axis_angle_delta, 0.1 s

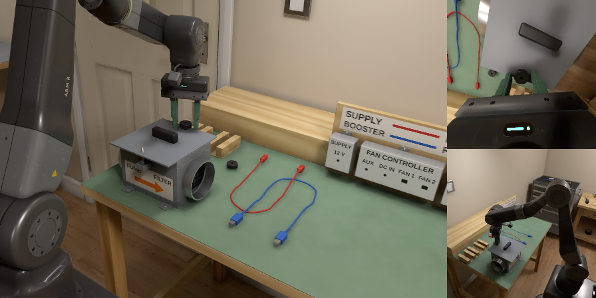R 560 64 143, 0 0 -100, -46 89 0, 41. Base. Camera -202 -552 588, 74 48 -47, 56 -82 4

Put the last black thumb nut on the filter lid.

position: 0.0 0.0 0.1; rotation: -0.01 -0.21 0.98 1.0
base: 0.0 0.0 0.0
